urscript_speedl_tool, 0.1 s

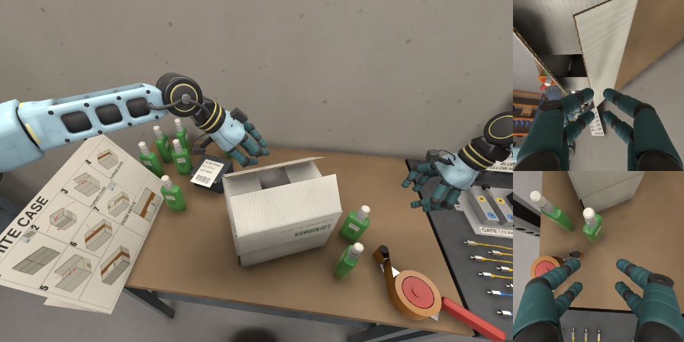R 413 490 344, -37 93 -2, 9 6 99, 48, tips 19 -32 131, 19 32 131, -19 32 131, -19 -32 131. L 2 384 395, 62 77 14, -22 0 97, 12, tips 18 14 131, 19 -14 131, -19 -13 131, -19 14 131. Base. Head 0 49. Camera 703, 0 75 66, 100 0 0

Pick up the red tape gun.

speedl(in_tool([-0.192, 0.057, 0.175, -0.31, -0.43, 0.42]), a=5) # right
rq_move(145) # right
set_thumb([0.000, 0.000, 0.000]) # right
set_index([0.000, 0.000, 0.000]) # right
set_middle([0.000, 0.000, 0.000]) # right
set_ring([0.000, 0.000, 0.000]) # right
speedl(in_tool([0.000, 0.000, 0.000, 0.00, 0.00, 0.00]), a=5) # left
rq_move(228) # left
set_thumb([0.000, 0.000, 0.000]) # left
set_index([0.000, 0.000, 0.000]) # left
set_middle([0.000, 0.000, 0.000]) # left
set_ring([0.000, 0.000, 0.000]) # left
set_base([0.000, 0.000, 0.00])
set_head([0.00, 0.00])
